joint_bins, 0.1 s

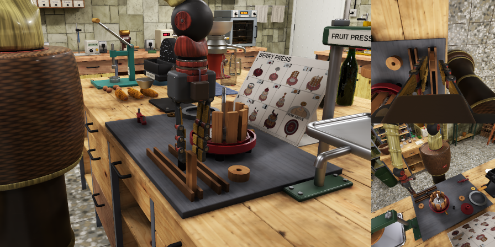R joints 62 30 36 89 0 26 37, 292 -486 946, -1 1 -100, -99 14 1, 28. Torso joints 404. Base. Camera -98 -1048 1234, 53 79 -31, 83 -56 0

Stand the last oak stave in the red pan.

128 128 128 128 128 128 128 54 128 128 128 128
